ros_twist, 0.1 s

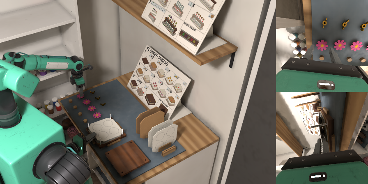R 508 130 49, 100 -3 -8, -8 2 -100, 6. L 703 447 57, 0 -1 -100, -40 -92 1, 55. Base. Camera -283 -822 1366, 59 49 -64, 64 -77 0

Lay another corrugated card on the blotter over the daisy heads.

right_twist: {linear: {x: -0.053, y: 0.016, z: 0.004}, angular: {x: 0.00, y: 0.00, z: 0.00}}
right_gripper: {position: 0.008}
left_twist: {linear: {x: 0.000, y: 0.000, z: 0.000}, angular: {x: 0.00, y: 0.00, z: 0.00}}
left_gripper: {position: 0.055}
cmd_vel: {linear: {x: 0.000, y: 0.000}, angular: {z: 0.00}}
